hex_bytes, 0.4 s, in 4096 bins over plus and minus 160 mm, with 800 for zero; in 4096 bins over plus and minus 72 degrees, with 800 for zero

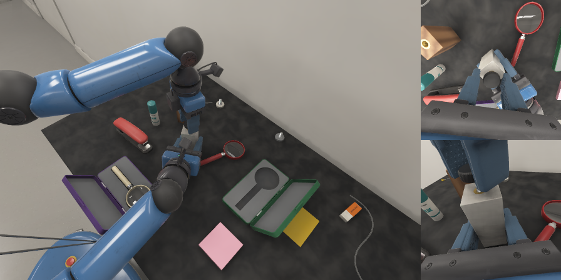R -41 583 409, 20 34 92, 98 0 -21, 44. L -43 494 405, 0 100 0, 48 0 -88, 38. Base. Camera 619, 2 82 58, 100 -3 0

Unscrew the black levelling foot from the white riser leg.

800800800800800800A318008008007FF80080CFEB800800800
